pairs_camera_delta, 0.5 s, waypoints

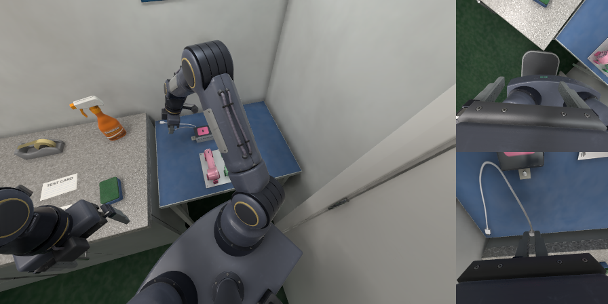R -267 -104 812, -33 57 75, 25 82 -52, 10. L -286 194 384, 0 54 84, 69 -61 39, 110. Base. Head -45 58. Camera 737, 0 -53 -85

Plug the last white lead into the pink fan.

R: position x=+89 y=+60 z=-85 rotation rx=+6.5 ry=+29.0 rz=-21.1 grip=-10 | L: position x=+0 y=+0 z=+0 | base forward=+0 left=+0 turn_left=+0.0 | head pan=+0.1 tilt=-0.1
